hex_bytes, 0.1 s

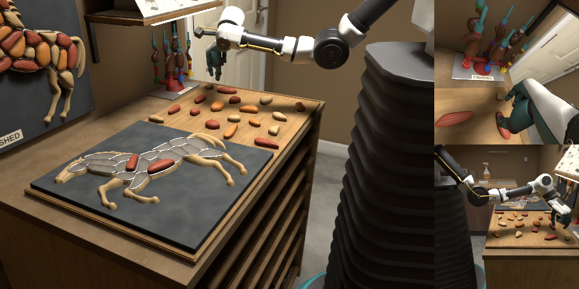R -14 391 1246, 0 100 0, -40 0 92, 23, tips 15 21 125, 15 74 126, 6 44 74, -10 40 66, -22 39 59. Base. Camera 471, -1 47 88, 100 1 0

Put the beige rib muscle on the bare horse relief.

7E288483D8007F9720C27800800800800800800800800800800800800800800800800800800
